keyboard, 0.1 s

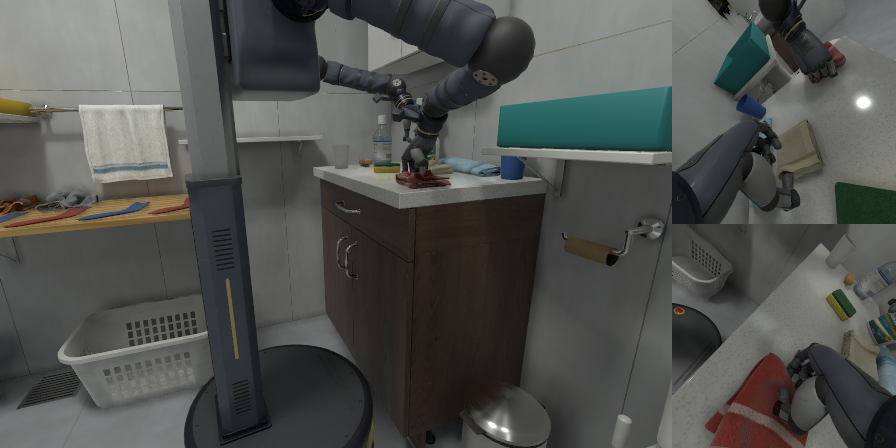R 219 138 930, 7 98 -17, -32 19 93, 2, tips 17 34 105, 19 58 105, 6 44 63, -10 41 57, -21 41 52. L 278 38 1196, 10 99 5, -48 0 88, 24, tips 17 -20 106, 16 -75 108, 6 -43 74, -10 -40 66, -22 -39 59. Base. Camera 1000, -1 26 97, 100 3 0

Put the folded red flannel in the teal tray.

R> x2 thumb 0 1 -1 index 0 -1 0
